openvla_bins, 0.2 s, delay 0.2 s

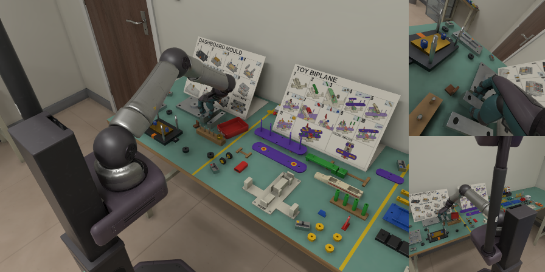R 12 -102 1565, 5 76 64, -70 -43 57, 18, tips 15 29 124, 23 63 125, 7 63 125, -10 40 58, -21 40 53. Base. Camera 941, -8 -77 -63

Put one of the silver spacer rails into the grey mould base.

102 108 107 128 127 127 10 128 128 128 128 128 128 128 128 128 128 128 128 128 128 128 128 128 128
